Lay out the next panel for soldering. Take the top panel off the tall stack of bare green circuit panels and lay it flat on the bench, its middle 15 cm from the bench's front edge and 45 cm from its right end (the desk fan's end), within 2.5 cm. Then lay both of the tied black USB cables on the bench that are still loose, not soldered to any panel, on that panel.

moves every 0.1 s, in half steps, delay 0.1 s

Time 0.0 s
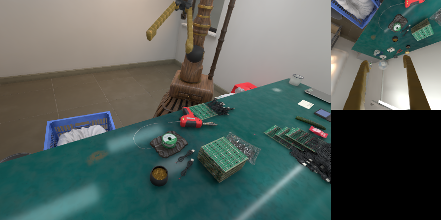C536 R507546419477563426597516483140

hold
R504502494502496502500
R511508485504492504500
R522514476508486507500
R530518468511480509500
R537522463511478511500
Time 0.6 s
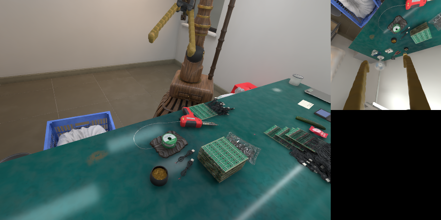C536 R511549414481566427597521494140

R541524461511476513500
R541522463513474513500
R541524463513474511500
R541524465511474511500
R541528467511474511500
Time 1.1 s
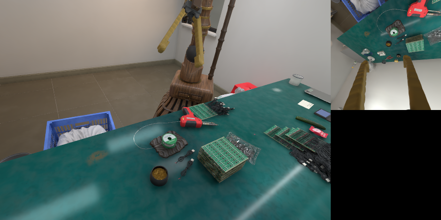C536 R521555405488572432593532517140

R541528467511474513500
R538530469513474513500
R538530469513474513500
R538530469511474513500
R538532473511474513500
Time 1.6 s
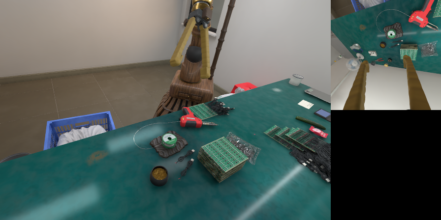C536 R533565395494579439580540545140

R538530473511474513500
R538532475513472513500
R538532475513472513500
R536534475511474513500
R536534475511474513500
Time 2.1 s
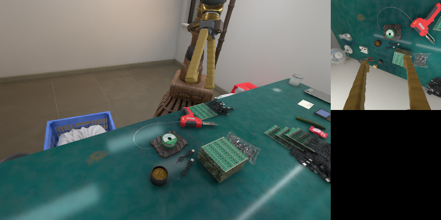C536 R543574388497585448559543568140

R534534476513472513500
R534534478513472515500
R534536478513472515500
R532536478511472515500
R532534480511472515500
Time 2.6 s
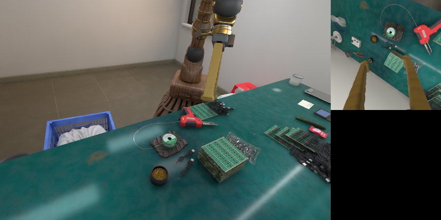C536 R552584382497591458532541585140

R532534480513474515500
R530534478513474515500
R530536480513472515500
R530534480511472515500
R528536480511472517500
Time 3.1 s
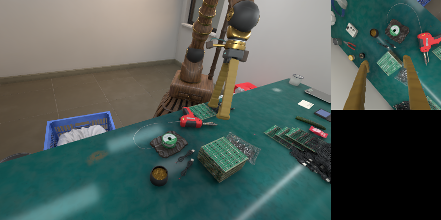C536 R561594376492594468503532595140

R526534480513472517500
R528534480513472517500
R528532480513474517500
R528532480513474517500
R526530478511472517500
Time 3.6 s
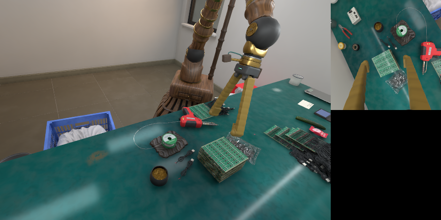C536 R568603370483596477473518595140

R526530478511472517500
R524530480513474517500
R524526480511476517500
R519520483507480515500
R513514489505488508500
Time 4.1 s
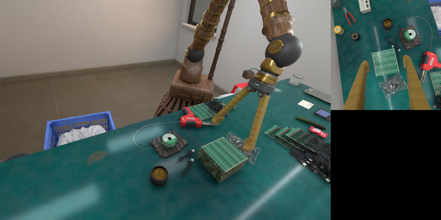C536 R574610365473595482450502586140

R506506494504494504500
R502502496
R500500500500498502500
hold
hold
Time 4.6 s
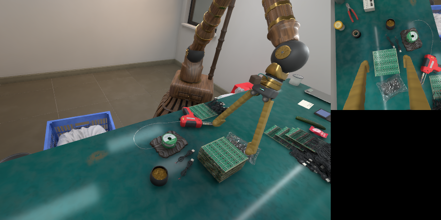C536 R575611364471594483447499585140

R500500500
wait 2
R500502500
R496516496
R491534489
R487552485
R487560485
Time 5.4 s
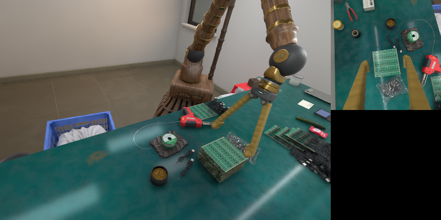C536 R574617362471594483447500585140

R491554491
R496544496
R500530500
R502520500
R500516500
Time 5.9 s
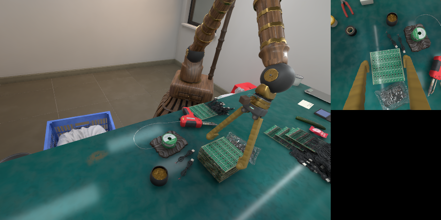C536 R572629361471594483447499585140

R500516500
R500510500
hold
hold
R500498500500500500487
hold
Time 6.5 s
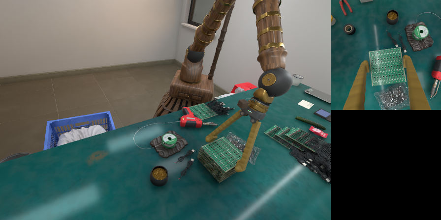C536 R572632361471594483447499585140

hold
hold
hold
hold
hold
hold
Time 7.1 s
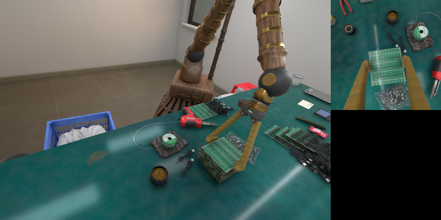C536 R572632361471594483447499585134

hold
R500500500498500498492
hold
R500500502500500500500
hold
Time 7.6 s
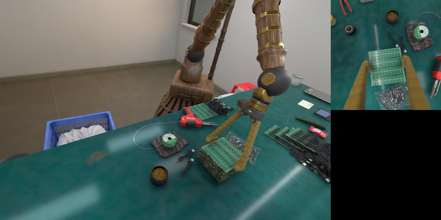C536 R572632361471594482447500585134

R500500500
hold
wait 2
R500478500
R494454500
R468442496
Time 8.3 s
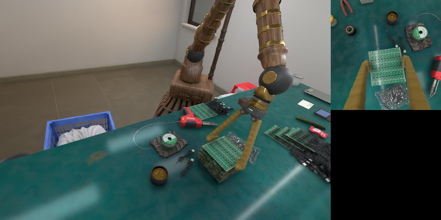C536 R572627361471594482447500585133

R438448491
R415468488500500502500
R401492487
R393504486
R393504486498502504500
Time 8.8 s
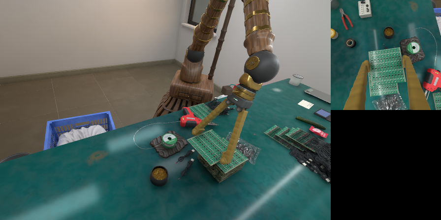C536 R549620358472594482447500585133

R395504486
R395504486
R393504486
R393504486498500504500
R395504486
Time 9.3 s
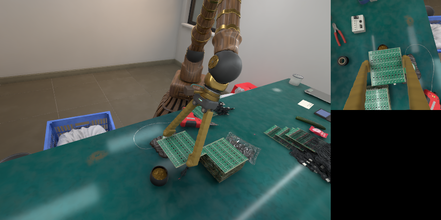C536 R519622354470594482447500585133

R395504486
R395504486
R395504486498500504500
R395504486
R393504486
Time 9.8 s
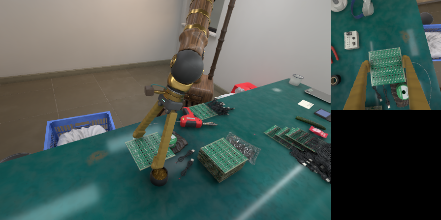C536 R490624350469593481447500585133

R395502486
R395504484498500504500
R393504486
R393504486
R395506486
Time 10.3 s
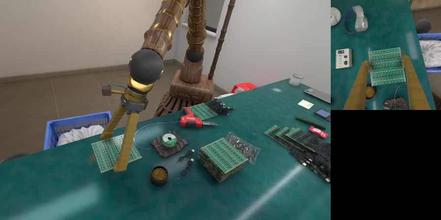C536 R460625346469593481447500585133

R395508486498500504500
R397518486
R403530487498500504500
R417554490
R432568491
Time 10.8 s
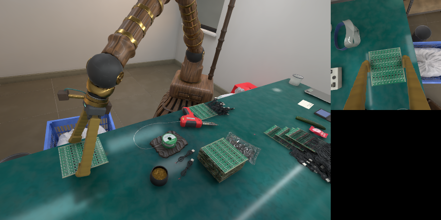C536 R435631343468593480447500585133

R454570493
R476558496
R490540499
R498526500
R502518500
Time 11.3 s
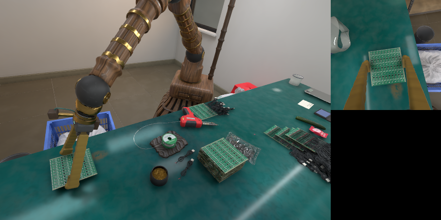C536 R426646341467592480447500585133

R502516502
R500510502
hold
hold
hold
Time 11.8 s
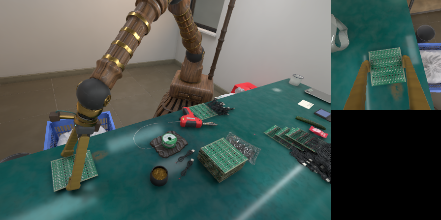C536 R426648341467592479447500585134

hold
hold
R502504496498498500510
R500496500
R500478500
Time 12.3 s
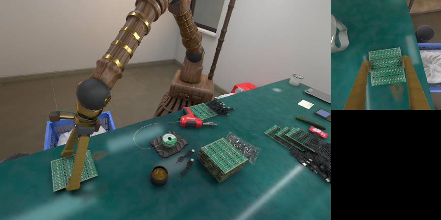C536 R426648341467592480447500585133

R500452500500498500490
R508426501500496500490
R520416501500492500460
R546426503502490498460
R572444509502490498460
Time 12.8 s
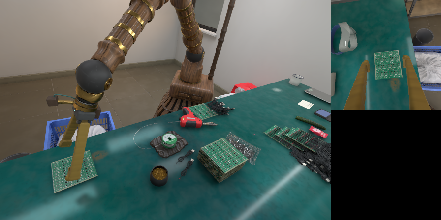C536 R432631342469592478443500582127

R590468509502490498460
R600488509502490498460
R599498511502490498460
R601498511502490498460
R599498511502492496460
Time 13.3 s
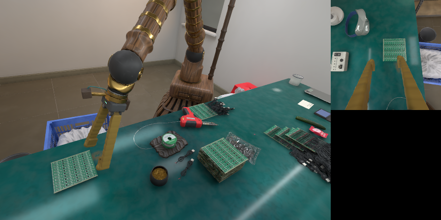C536 R455626344470592476436499577089

R599500511502492496460
R599498511502492496460
R599500511502490496465
R599500511502490498500
R599500511502492498500
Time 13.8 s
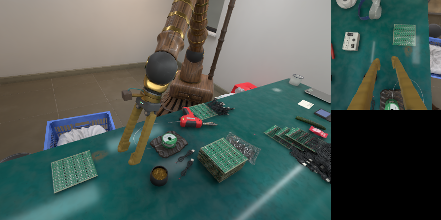C536 R486626348474593475429499570039

R602500509500492496500
R599498511500490496500
R599498511502490498500
R599502511502490498500
R599504511500490496500
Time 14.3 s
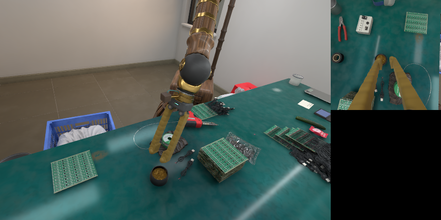C536 R514627351476593473423499564031

R597506511500490496500
R593516511502492496500
R584524508502492498500
R558524506500494498500
R534518504500496498500
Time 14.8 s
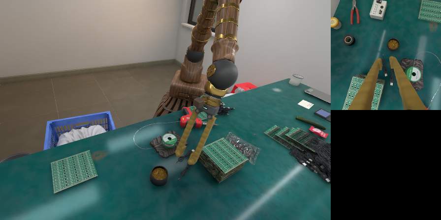C536 R537631353479594472419499558031

R516510501
R508504501
hold
hold
R500500500
hold
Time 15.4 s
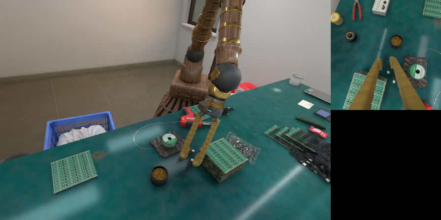C536 R539633353480594472418500557031

hold
hold
R500518502500496500496
R500536504500494500500
R500544502
R502542500
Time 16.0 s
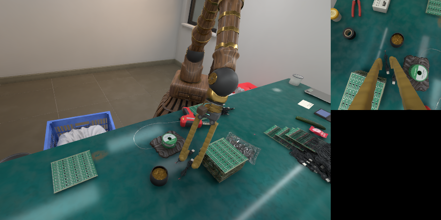C536 R539639354481594471417500555027

R502534502
R500524500
R500518500
R500516500
R500510500
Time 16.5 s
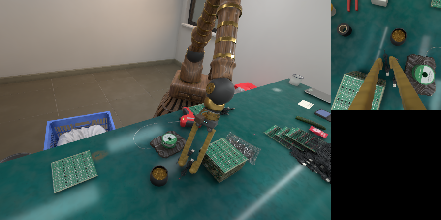C536 R539647354481594471417500555027

hold
hold
R500502500500500500490
hold
hold
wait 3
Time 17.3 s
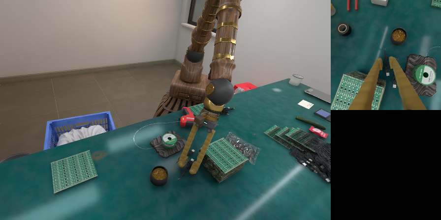C536 R539647354481594471417500555022

hold
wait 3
R498498500
R498490500
R500474500
R498456500500502500500
